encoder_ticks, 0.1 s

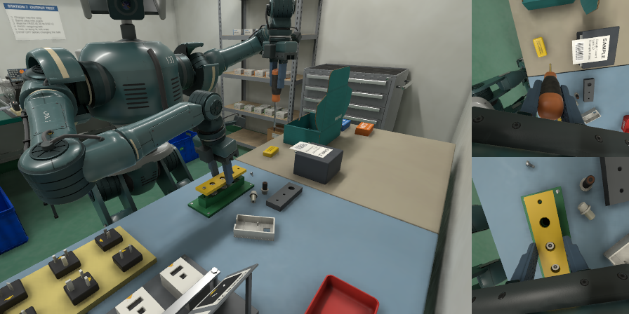R joints 75 20 -80 114 -101 87 1, 351 23 66, -1 22 -98, 100 1 -1, 41. L joints 138 71 -108 119 -62 106 120, 331 304 270, 0 -1 -100, 94 -34 0, 29. Torso joints 344. Base. Camera 775 -405 413, -59 68 -43, 76 65 -1
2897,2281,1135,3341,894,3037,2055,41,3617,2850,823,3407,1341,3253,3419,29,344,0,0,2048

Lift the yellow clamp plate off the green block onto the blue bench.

2913,2273,1148,3326,915,3048,2044,31,3617,2850,823,3407,1341,3254,3419,0,344,0,0,2048
